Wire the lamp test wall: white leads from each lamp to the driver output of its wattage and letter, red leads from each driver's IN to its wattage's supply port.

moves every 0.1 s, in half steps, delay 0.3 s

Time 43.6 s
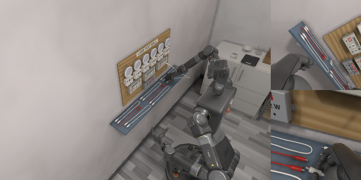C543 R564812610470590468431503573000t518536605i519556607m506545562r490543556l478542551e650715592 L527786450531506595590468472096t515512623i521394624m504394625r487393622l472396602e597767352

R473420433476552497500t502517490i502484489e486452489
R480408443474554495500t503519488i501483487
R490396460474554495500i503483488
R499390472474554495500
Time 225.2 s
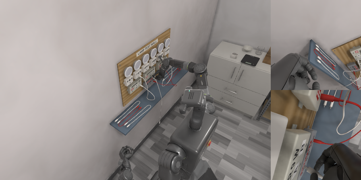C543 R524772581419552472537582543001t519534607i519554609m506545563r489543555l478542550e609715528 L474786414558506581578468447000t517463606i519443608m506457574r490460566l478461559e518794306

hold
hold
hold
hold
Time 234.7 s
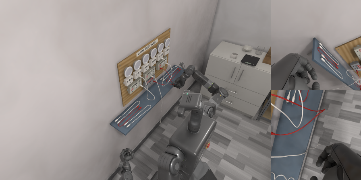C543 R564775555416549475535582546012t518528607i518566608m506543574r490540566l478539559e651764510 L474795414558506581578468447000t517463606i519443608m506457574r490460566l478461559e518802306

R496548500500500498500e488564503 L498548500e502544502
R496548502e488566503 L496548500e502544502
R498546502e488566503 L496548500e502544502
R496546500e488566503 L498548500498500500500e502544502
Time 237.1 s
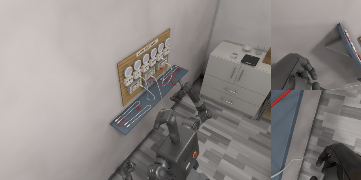C543 R565820555416549476534582546012t518528607i518566608m506543574r490540566l478539559e637829514 L474840414558506581578467447000t517463606i519443608m506457574r490460566l478461559e522844309

R498520490513484489500e521486489
R499534482523472483500e531480479
R499544478529462477500e537474476
R499550474533456473500e533478475
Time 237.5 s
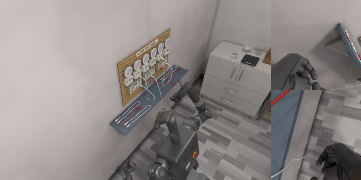C543 R564820555417549475535582546014t517527607i517567608m506543574r490540566l478539559e637829514 L474840414558506581578468447000t517463606i519443608m506457574r490460566l478461559e522845309

R499552474535456472500e523490479
R499550474537456472500e515502481
R499554474537454472500e513506479
R497552476535454472500
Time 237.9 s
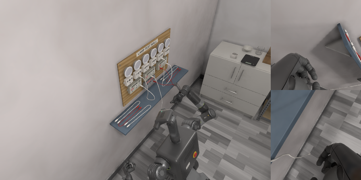C543 R565828551429563469532569565015t517526607i517568608m506543574r490540566l478539559e644824510 L474840414558506581578468447000t517463606i519443608m506457574r490460566l478461559e522844309

R495552478535456474500
R493554478535456474500
R491554480535456474500
R489554481537454472500
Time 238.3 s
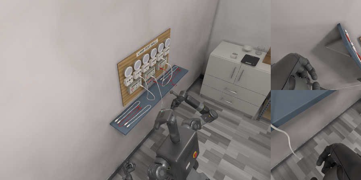C543 R566840546456584469517542589015t517526607i517568608m506543574r490540566l478539559e646825506 L474840414558506581578468447000t517463606i519443608m506457574r490460566l478461559e522844309

R487552483537454472500e508494492
R485552487535456472500
R482552489535456474500
R478554491535454474500
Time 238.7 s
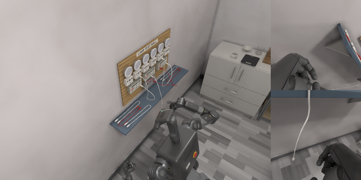C543 R566851542480596482494518598015t517526607i517568608m506543574r490540566l478539559e649824503 L474840414558506581578467447000t517463606i519443608m506457574r490460566l478461559e522844309

R476554493537454474500
R474554495537456474500
R474554495537456474500e478458549
R474554495535456474500e465454561
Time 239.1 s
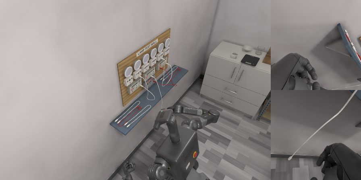C543 R563862541501600503466498594015t517526607i517568608m506543574r490540566l478539559e650821504 L474840414558506581578468447000t517463606i519443608m506457574r490460566l478461559e522844309

R476554497535454472500e466490543
R476554497535454474500e475532513
R474556495535454474500
R474556493535454474500
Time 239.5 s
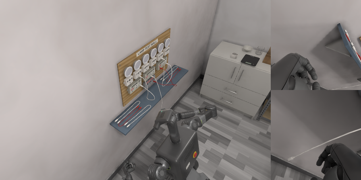C543 R560871541513596526441486580015t517526607i517568608m506543574r490540566l478539559e645813514 L474840414558506581578467447000t517463606i519443608m506457574r490460566l478461559e522844309

R474556493535456472500
R476556495537454472500
R474554501535456474500
R473560515531460477500
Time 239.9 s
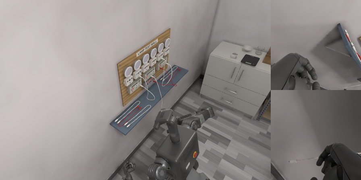C543 R555882541517581556415484550015t517526607i517568608m506543574r490540566l478539559e642822514 L474840414558506581578467447000t517463606i519443608m506457574r490460566l478461559e522844309

R469564531525468481500
R470560545515480489500
R472550549
R482528535
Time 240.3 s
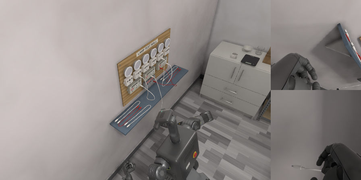C543 R549892542511563577403492521015t517526607i517568608m506543574r490540566l478539559e639832510 L474840414558506581578467447000t517463606i519443608m506457574r490460566l478461559e522844309

R493512514
R500500502
hold
hold
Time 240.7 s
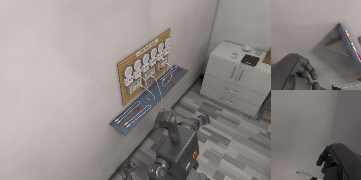C543 R544902551507557582401496512015t517526607i517568608m506543574r490540566l478539559e635839508 L474840414558506581578467447000t517463606i519443608m506457574r490460566l478461559e522844309

R501516512504498496500
R501530524508496494500
R502536534510496494500
R500528536508498496500
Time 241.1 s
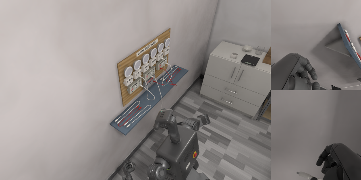C543 R544902551507557582401496512015t517526607i517568608m506543574r490540566l478539559e635839508 L474840414558506581578467447000t517463606i519443608m506457574r490460566l478461559e522844309

R502518536504498496500e488504507
R503508532e491496512
R503500522e496492510
R502500508500500500500e498498504
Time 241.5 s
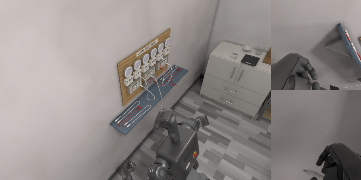C543 R544909557508552585400499510015t517526607i517568608m506543574r490540566l478539559e633843507 L474840414558506581578467447000t517463606i519443608m506457574r490460566l478461559e522844309

hold
hold
hold
hold
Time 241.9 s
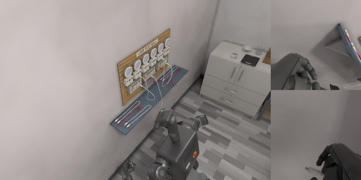C543 R545909561507551585400499509015t517526607i517568608m506543574r490540566l478539559e632842509 L474840414558506581578467447000t517463606i519443608m506457574r490460566l478461559e522844309

hold
Rt501505500i501495500
hold
Ri501495500
Ri500495500
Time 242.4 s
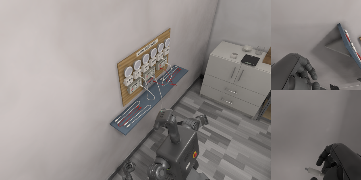C543 R545909561507551586400499509015t517526607i517568608m506543574r490540566l478539559e632842509 L474840414558506581578467447000t517463606i519443608m506457574r490460566l478461559e522844309

Rt500501500i500495500
Rt500502500i501495500
Rt500503500i501495500
Rt500504500i501495500
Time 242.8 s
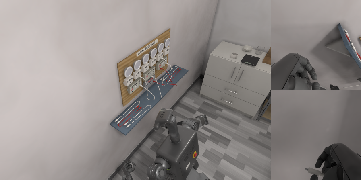C543 R545909561507551586400499509007t518531607i518561608m506543574r490540566l478539559e632842509 L474840414558506581578467447000t517463606i519443608m506457574r490460566l478461559e522844309

Rt500504500i500495500
Rt500502498i500497498
Rt501509495i502491494m500500498r500500498l501500498
Rt502515490i503486489m500500497r500500497
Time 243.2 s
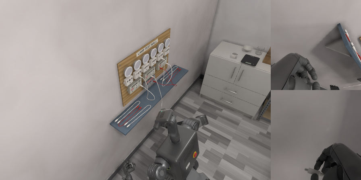C543 R545909561507551586400499509001t518534607i519556609m506543574r490540566l478539559e632842509 L474840414558506581578467447000t517463606i519443608m506457574r490460566l478461559e522844309

Rt502517490i503484489m500500497l501500497
Rt502515492i502485491m500500497r500500497
Rt501510495i501489494m500500497r500500497l501501498
Ri502490494m500500497l501501498
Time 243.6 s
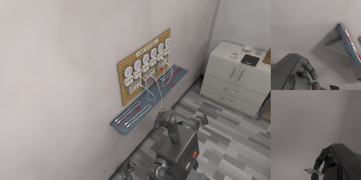C543 R545909561507551586400499509000t518534606i520555608m506543572r490540564l479539558e632842509 L474840414558506581578467447000t517463606i519443608m506457574r490460566l478461559e522844309

Rm500500497r500500497l500500498
Ri498490493m500500497l500500498
hold
Rm500500497r500501498l500501498
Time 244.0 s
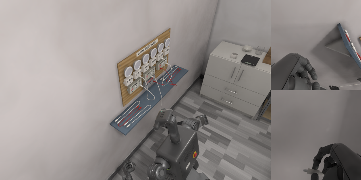C543 R545909561507551586400499509000t518534607i522555609m506543568r490540561l479540555e632842509 L474840414558506581578467447000t517463606i519443608m506457574r490460566l478461559e522844309

hold
hold
R510478490m500501499r500501499l500501499
R525454477
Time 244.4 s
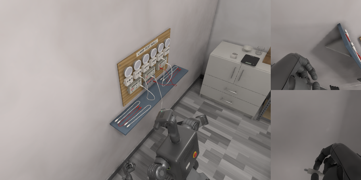C543 R545909561507551586400499509000t518534607i520555609m506544564r490541558l478541552e632842509 L474840414558506581578467447000t517463606i519443608m506457574r490460566l478461559e522844309

R550436456
R565436439t502511494i501489492r500501499
R565446437t502513493i501487491
R550460448t502515492i502485490r500501499
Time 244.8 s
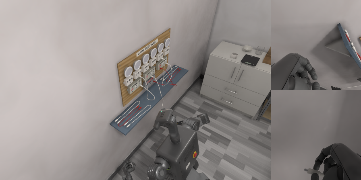C543 R548904558507551586400499509000t518534607i520555609m506544563r490542557l478542551e634838510 L474840414558506581578467447000t517463606i519443608m506457574r490460566l478461559e522844309

R529478471t503517490i504484489
Rt503519489i504482487
Rt503518489i504483487m500501499
Rt502514492i503487491r499501499l500500499
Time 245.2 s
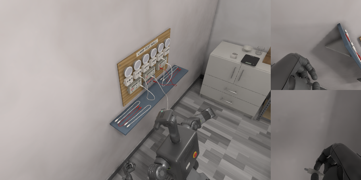C543 R559894547507552585400499509000t518534607i519555609m506544563r490542556l478542551e643823512 L474840414558506581578468447000t517463606i519443608m506457574r490460566l478461559e522844309

Rt501510495i502490494
hold
hold
R502500500
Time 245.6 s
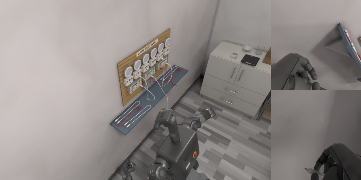C543 R560894547507551586400499509001t518534607i519555609m506545562r490543556l478542551e643821513 L474840414558506581578467447000t517463606i519443608m506457574r490460566l478461559e522844309

hold
hold
hold
hold
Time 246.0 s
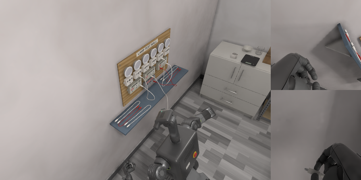C543 R560894547507551586400499509001t518534607i519555609m506545562r489543555l478542550e643821513 L474840414558506581578467447000t517463606i519443608m506457574r490460566l478461559e522844309

R498492502 L498492500
R498480502e506490490 L500482500502500500500e500490500
R498468502502500502500e513486479 L500468500e500478500
R500456500e517482467 L500458498502500502500e500466498
R500450498e517474469 L500450498e494460496
R500442500e517466473 L498444498e492456494
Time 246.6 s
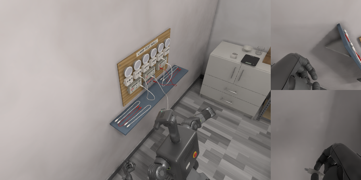C543 R560893547507551586400499509001t518534607i519555609m506545562r489543555l478542550e643820513 L474838414558506581578468447000t517463606i519443608m506457574r490460566l478461559e521844309

R498442502e515466475 L498444500e492456494
R498450500e513470475 L498450500e494456496
R498452500e511472476 L498450502e494456496
R498450500e509468478 L498450502e494456496
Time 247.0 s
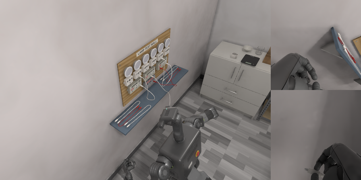C543 R560883547507550586400498509001t518534607i519555609m506545562r489543555l478542550e647815507 L474829414558505581578469446000t517463606i519443608m506457574r490460566l478461559e521837308

R500450500e509468478 L498452502e494456496
R500456500e507470478 L498456500e498458498
R500454500e507470480 L498454500e498456498
R498456502e505470482 L498456500e498456498
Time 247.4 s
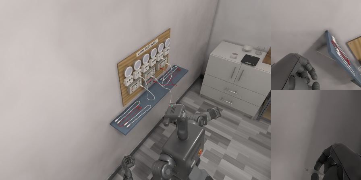C543 R560874547507551586400498509001t518534607i519555609m506545562r489543555l478542550e649809503 L474820414558505581578469446000t517463606i519443608m506457574r490460566l478461559e519828307

R498454500e505468482 L498454502e496456496
R498456500e505470482 L498458502e498456498
R500454500e505466482 L498456500e498456498
R500456500e505468484 L498456500e498456498
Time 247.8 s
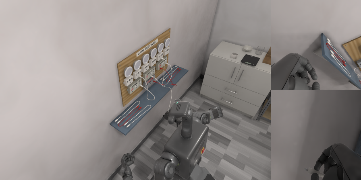C543 R560864547507550586400498509001t518534607i519555609m506545562r489543555l478542550e650803499 L474810414558505581578469446000t517463606i519443608m506457574r490460566l478461559e519820307

R498454500e505468484 L498454502e496456498
R498456500e503468484 L498456502e498456498
R498456500e503468484 L498456502e498456498
R500460502e503468484 L498458500498500498500e500456498
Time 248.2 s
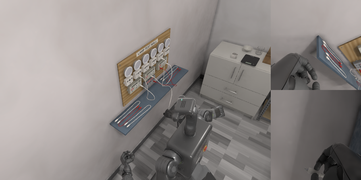C543 R560857547507551586400498509001t518534607i519555609m506545562r489543555l478542550e651797495 L474802414558505581578469446000t517463606i519443608m506457574r490460566l478461559e518811306

R500456502498500498500e503468482 L498456502e498456498
R500456500e503470480 L498456502e500454500
R498458500e501472476 L498460502e502454500
R498470500e499478472 L498468500e506456500
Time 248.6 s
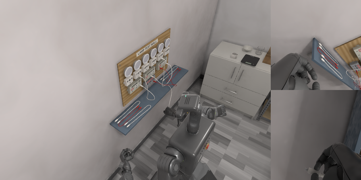C543 R560847547507551586400498509001t518534607i519555609m506545562r489543555l478542550e652791493 L474793414558505581578468446000t517463606i519443608m506457574r490460566l478461559e518803306

R498478500e499488474 L498478500e506468500
R500490500e501500478
Re503506486 L498496502
hold
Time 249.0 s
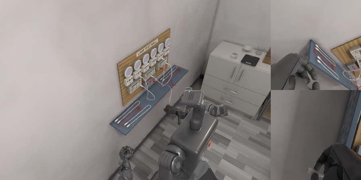C543 R560839547507551586400499509001t518534607i519555609m506545562r489543555l478542550e652785488 L474785414558506581578468446000t517463606i519443608m506457574r490460566l478461559e518794306

hold
hold
hold
Re500492510
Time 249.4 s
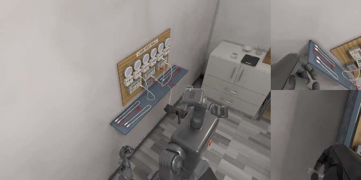C543 R560839547507551586400499509001t518534607i519555609m506545562r489543555l478542550e652786485 L474784414558505581578468447000t517463606i519443608m506457574r490460566l478461559e518792306

Re499476532
Re498460552
Re493452562
Re489452560
R498498500e485454557
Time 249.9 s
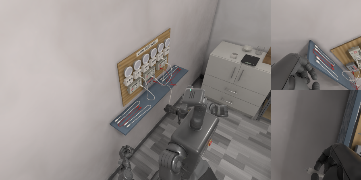C543 R560838547507551586400499509001t518534607i519555609m506545562r489543555l478542550e652784487 L474784414558506581578468447000t517463606i519443608m506457574r490460566l478461559e518792306

Re482458551
Re480460547
Re480462543
Re480466539
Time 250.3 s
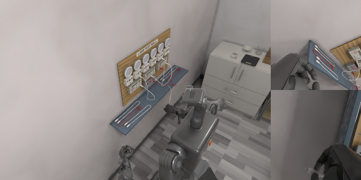C543 R560838547507551586400499509001t518534607i519555609m506545562r489543555l478542550e650775499 L474784414558506581578468447000t517463606i519443608m506457574r490460566l478461559e518792306

Re478470535
Re479472531
Re479474527
Re479476525
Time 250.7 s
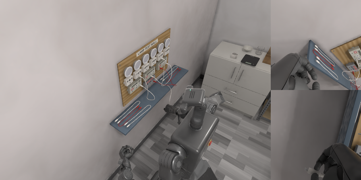C543 R560838547507551586400499509001t518534607i519555609m506545562r489543555l478542550e646768507 L474784414558505581578468447000t517463606i519443608m506457574r490460566l478461559e518792306

Re479478523
Re479480523
Ri502489493l501500501e481480521
Re479482519
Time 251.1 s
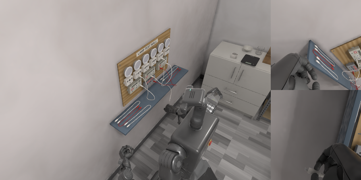C543 R560838547507551586400499509001t518534607i519555609m506545562r489543555l478542550e642763513 L474784414558506581578468447000t517463606i519443608m506457574r490460566l478461559e518792306

Re479480519
Re477482517
Re477482517
Re477482517
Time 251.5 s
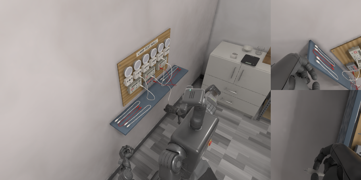C543 R560838547507551586400499509001t518534607i522555609m506545562r489543555l478542551e638759517 L474784414558506581578468447000t517463606i519443608m506457574r490460566l478461559e518792306

Re475484517
R496498500498502500500e475482517
R488490489494508504500e481490511
R479478477488516509500e484496507
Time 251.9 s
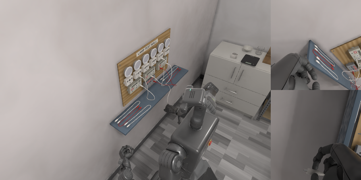C543 R560838547507551586400499509001t518534607i523555609m506545562r489543555l478542551e633756520 L474784414558506581578468447000t517463606i519443608m506457574r490460566l478461559e518792306

R464464460479528515500e480504507
R452450450471538521500e472506509
R445444439467544523500t503511494i498488491e459510512
R445442437465546524500e451512512
